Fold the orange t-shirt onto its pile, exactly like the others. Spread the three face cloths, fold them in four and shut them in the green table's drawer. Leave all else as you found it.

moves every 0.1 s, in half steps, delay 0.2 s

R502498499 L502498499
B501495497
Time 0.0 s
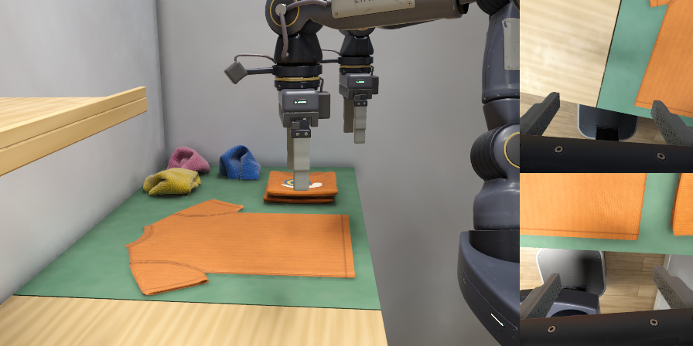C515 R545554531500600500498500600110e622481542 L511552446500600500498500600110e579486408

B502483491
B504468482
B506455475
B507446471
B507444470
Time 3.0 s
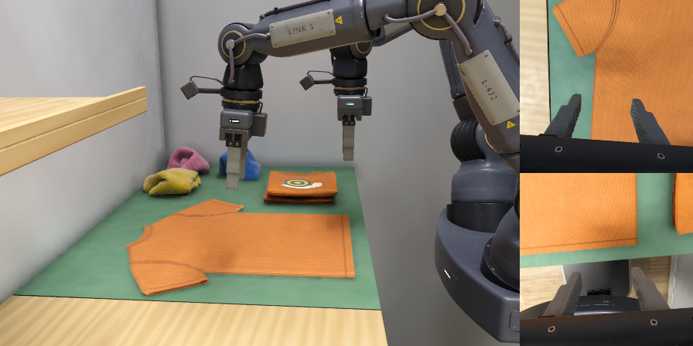C515 R543565531500600500512500599060e604481576 L485564480490600501512500599059e561490448

R485526409498500501493 L462526466502500504493
R487528415 L464528469502500506500
R486528417500500500494 L465530471500500506495
R487530421 L466532475500500504500
R489532425498500501497 L467532477500500504496
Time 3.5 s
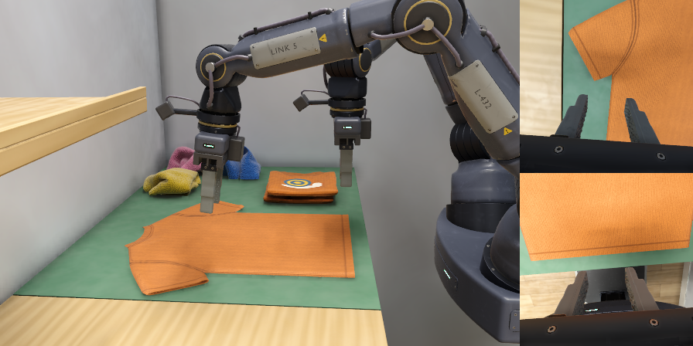C515 R538573507500600500512500599039e587484564 L475572472486599502512500599039e556495445

R490534427 L468534479
R490534433 L469536482
R491538441501500502500 L471538488501500502500
R494540448 L475542493
R496554454 L479554496
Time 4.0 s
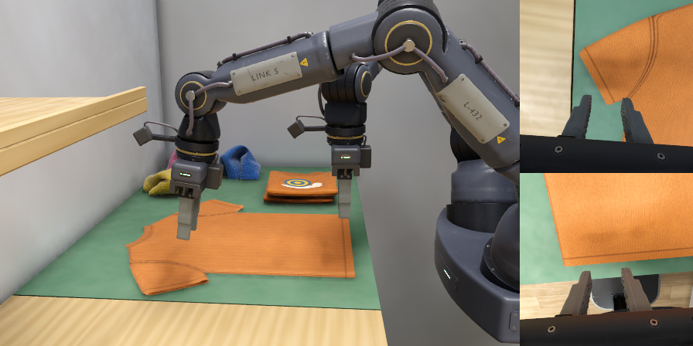C515 R535582488500600500512500599036e574490548 L466582466484599502512500599035e549501445

R497568460 L480566497499500503500
R497572465 L480572497
R498562473 L485562500
R500538485 L494538500
hold
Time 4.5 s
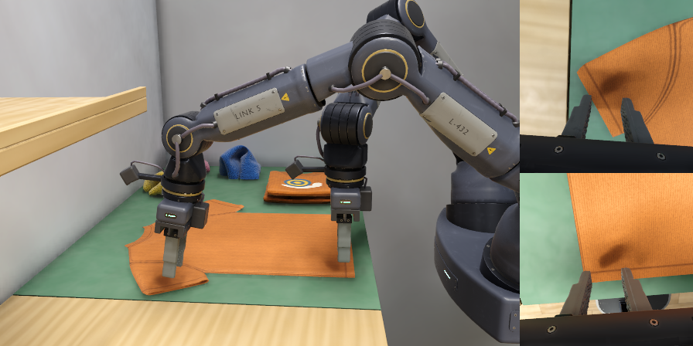C515 R533598476500600501512499599036e566498535 L459598465483599502512500599035e541510446

L503496501
hold
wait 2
R503498503
L503496503
hold
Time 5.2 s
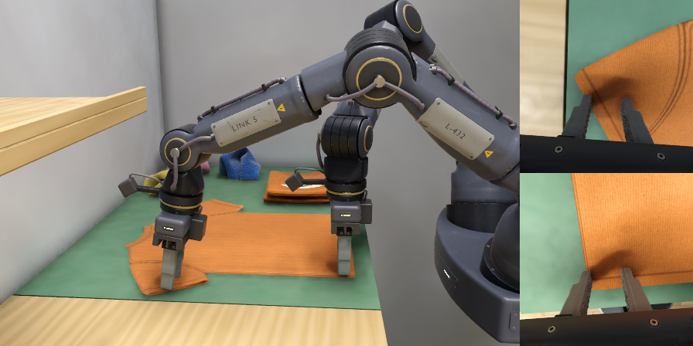C515 R533602475500600500512500599036e565500532 L459602464483598502512500599035e539513446

hold
R501498502
hold
R503500501
R503502501 L501502502
R503504501 L501504502
R501506502 L501506502
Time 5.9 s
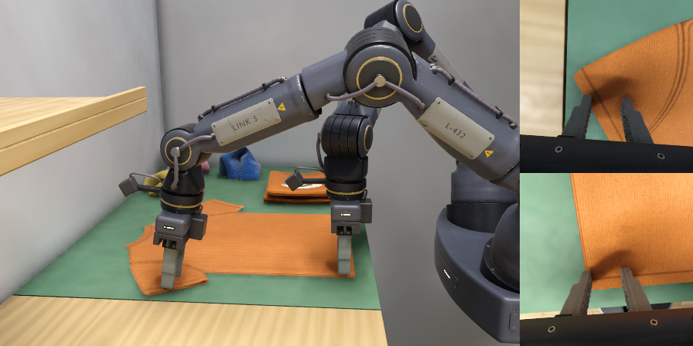C515 R533601475500600500512500599036e565500533 L459601465483598502512500599035e539513446

R503506501 L500506500500500500497
R503506501500500500497 L500506500500500500509
R501506502 L501506502
R501506502
R502506504500500500494 L501506502500500500504
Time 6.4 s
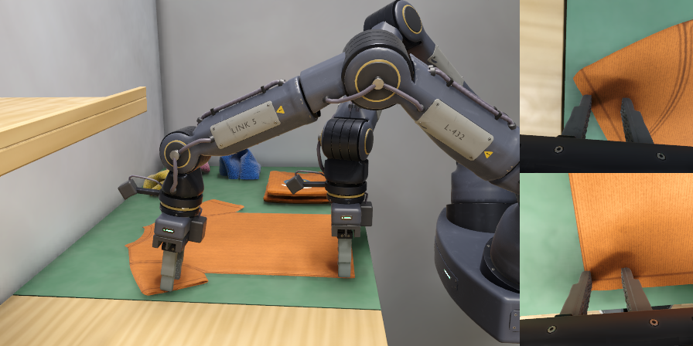C515 R533603475500600501512500599036e564500532 L458602465483598502512500599035e539514447

R502506504 L503506503
R502506506498500501495 L502506506500500500490
R503506507 L503504507
R504504509500500500495 L504504509
R502504510 L504506509
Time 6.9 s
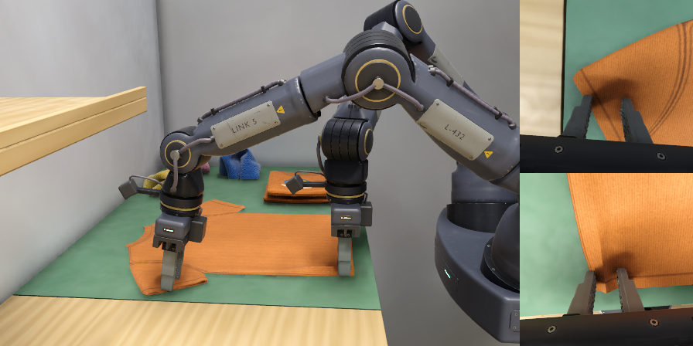C515 R533603476500600500512500599025e564500532 L458603465483598502512500599034e539514447

R503504507500500500495 L503506507502500499490
R504504509 L503504507502500499490
R503504507500500500495 L505504507500500500494
R502506510 L503506507
R502506510500500500497 L503506507500500500497
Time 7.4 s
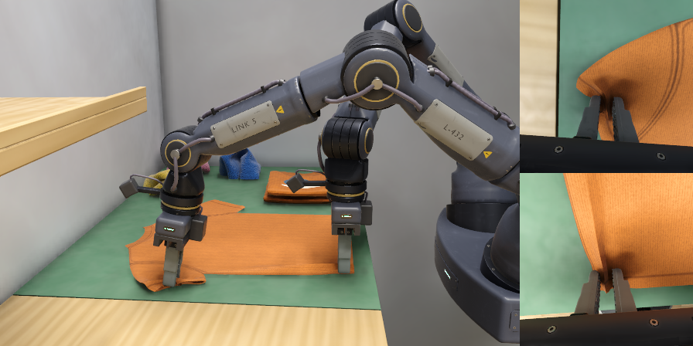C515 R533603477499600500512500599015e565500534 L459602467483598502512500599015e539514447

R502504510 L503504507
R502504510 L504506509500500500495
R502506510 L504506509
hold
L504504505
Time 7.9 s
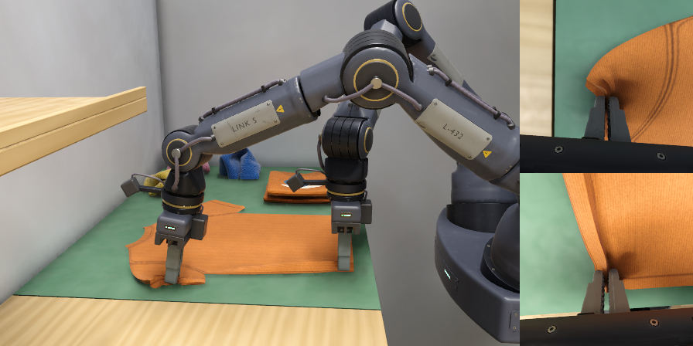C515 R533603478499600500512500599005e565499535 L459602468482598502512500599003e539513448

R502504506
hold
L503506503
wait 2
R502498506 L503492507
R502492506 L505478513501500497500
R502484506501500497500 L505462517
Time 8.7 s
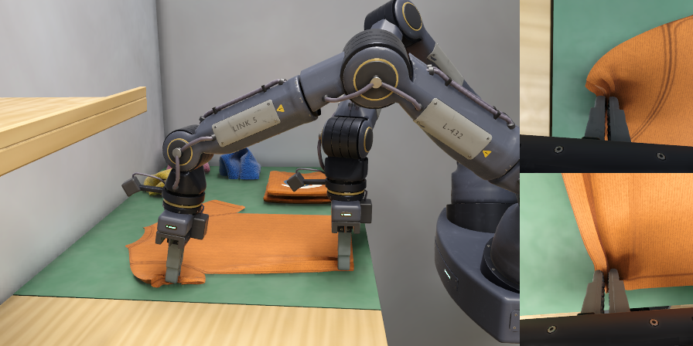C515 R534603479499600500512500599005e565499535 L459602468482598502512500599003e539513449

R502478506 L505454517
R502478506 L505454517
R502480506 L504456520
R502484506 L505462524
R503488507498500501500 L506470526
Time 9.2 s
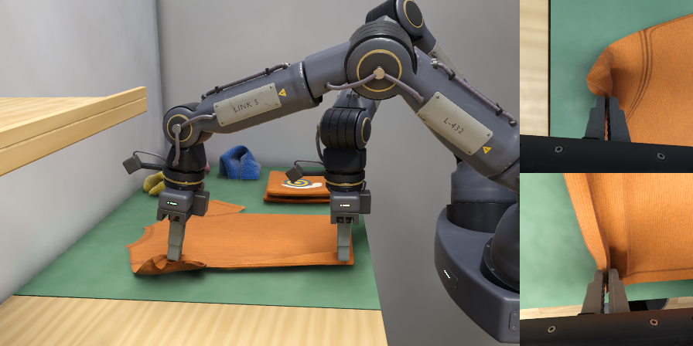C515 R534599480501600501512499599005e566498537 L460593473483599502512500599003e541510450

R504490509 L506472530
R502492510496500502500 L506472532
R502492510494500500500 L506474536
R503492512492500501500 L508476540
R503492514490500502500 L506478543
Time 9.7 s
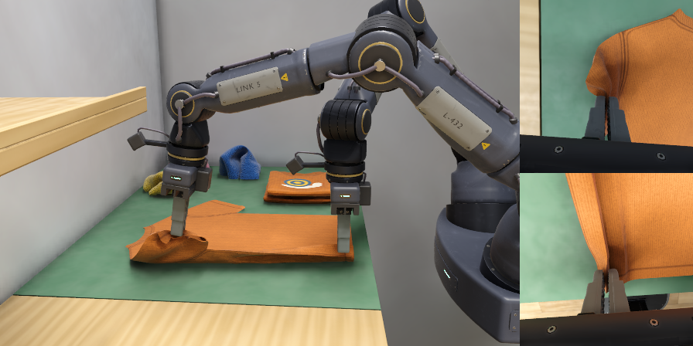C515 R534596482500600498512502599005e568496540 L460585480483599502512500599003e543508454

R503494514490500502500 L506480543
R503496512490502502500 L508486542
R505496511491502499500 L508488542
R503498512491500499500 L508494540
R503498512490500502500 L506498541
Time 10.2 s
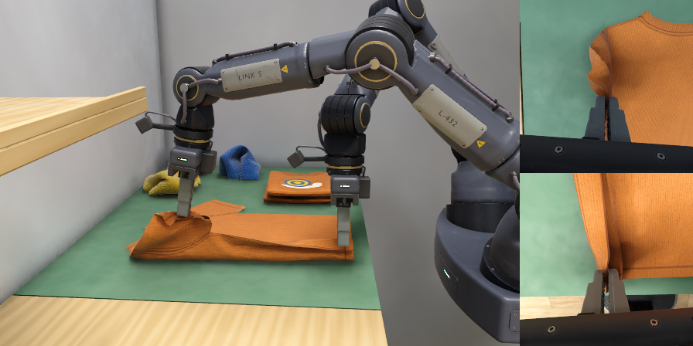C515 R534594485499599490512510599005e570493547 L462580491483599502512500599003e543508460

R503500512490500502500 L505504539
R505500511490500502500 L508506542
R503502512490500502500 L508512542
R502502510487500501500 L506514543
R502504510487500501500 L505518539
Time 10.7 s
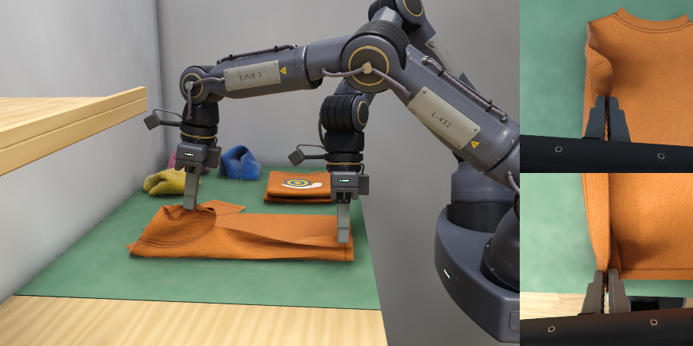C515 R535594488498598481512519597005e571492553 L463581502483599502512500599003e543510466

R502502510488500503500 L507518538
R504504509490500502500 L508520536
R503504507489500500500 L506520532
R503506507487500501500 L506528530
R503508507488500503500 L506534530
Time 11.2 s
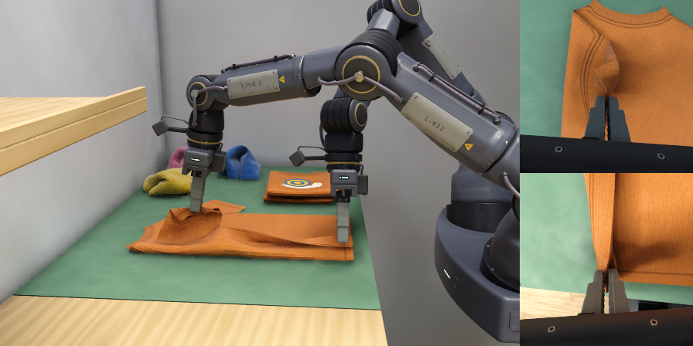C515 R535596491497596471512529595005e571492560 L465586512483599502512500599003e542514472

R503510507488500503500 L505538528
R502510506490500502500 L503538524
R502510504492500501500 L504534520
R503508503494500500500 L504526516
R503504501496500500500 L503512507
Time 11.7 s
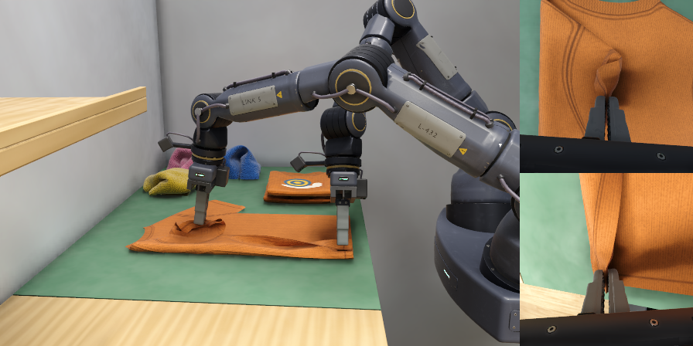C515 R535598493495592461511539591005e571494566 L465596520483599502512500599003e540519478

hold
hold
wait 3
R503500497
L503498497
hold
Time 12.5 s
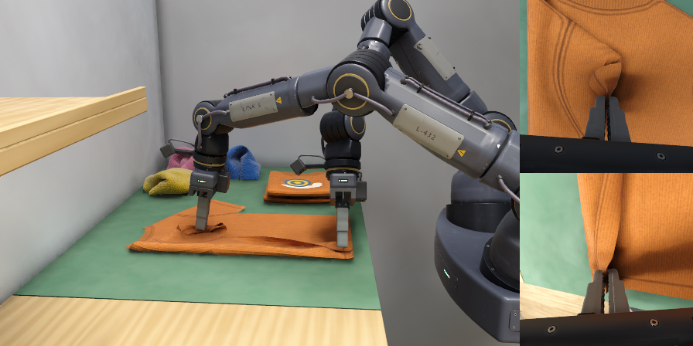C515 R535599493495591459511542590005e570495568 L466598521483599502512500599003e540521479

hold
L502500499
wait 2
R502500499 L500500496
L501500491
R501500497 L499502487
R501500497498500501500 L499502487
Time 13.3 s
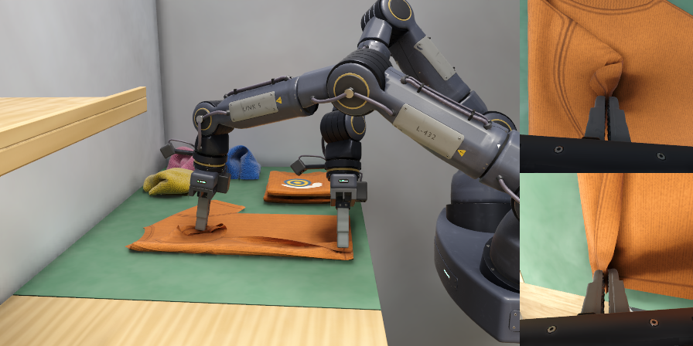C515 R535599493495591459511542590005e570495568 L466599521483599502512500599003e540521479

R501502497 L500502489
L501500491499500503500
hold
L502498499
hold
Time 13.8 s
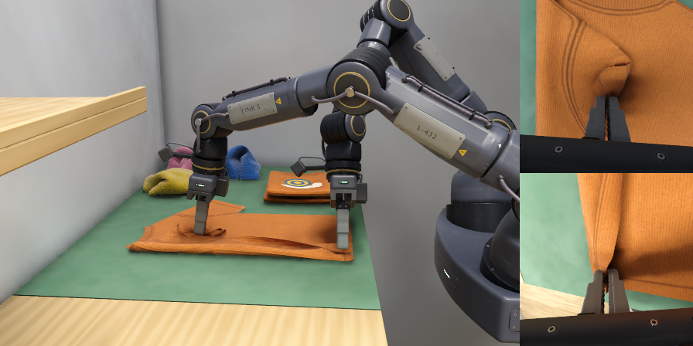C515 R535600493495591458511542590005e569496568 L465600518483598502512500599003e540520477

hold
R503498501501498502503 L503498501500500500510
R502496504501498502510 L503498503500500500511
R502496504 L504498505
R502496504500500500515 L503500507499500498521
R502496506 L503500507
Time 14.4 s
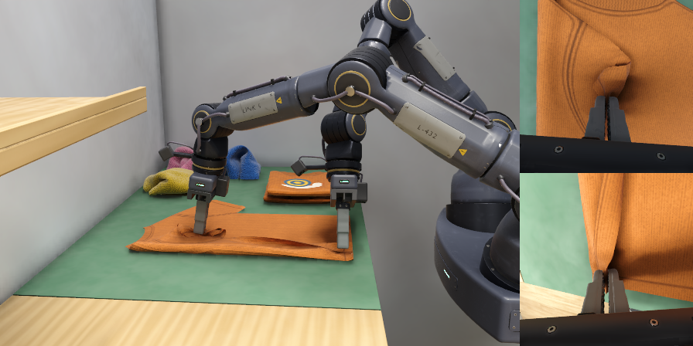C515 R535600493495591458510542590009e570495568 L465599518482598502512500599003e540520478

R503496507500500500509 L503498507502500499512
R504496509 L504496509
R504496509 L502498510
R502496510 L503500512
R503496512 L503498514
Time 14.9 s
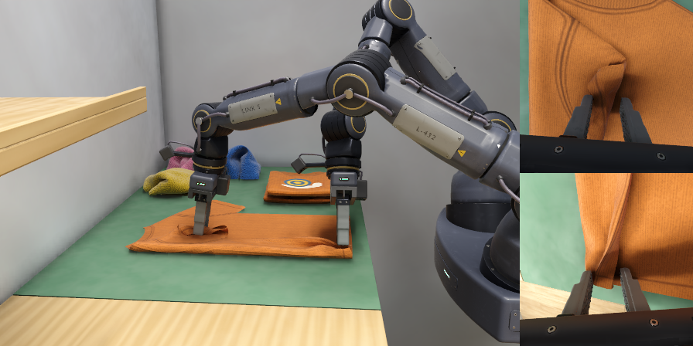C515 R535599495495591458510542590033e571495570 L465599521483599502512500599033e539521479

R503498514 L505496517
R504498516 L505496522
R503496518 L505498524
R504496520 L505496524
R505496522 L505494522
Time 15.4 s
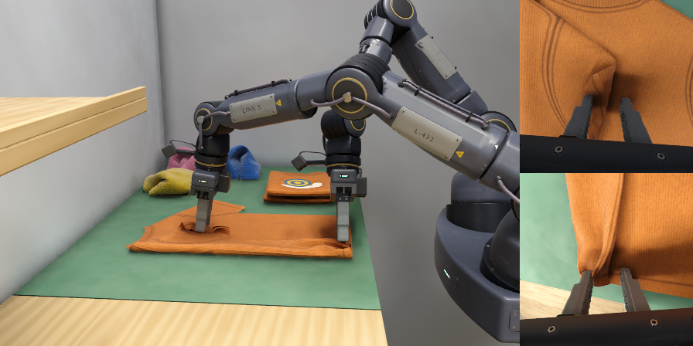C515 R536598498495591458510542590033e572495573 L466599525484599502512500599033e540523482

R505492524502500499500 L505490522
R505478528508500499500 L506478519
R505464533516500498500 L508460520
R505452535523500497500 L510448520
R505448535524500497500 L511444517
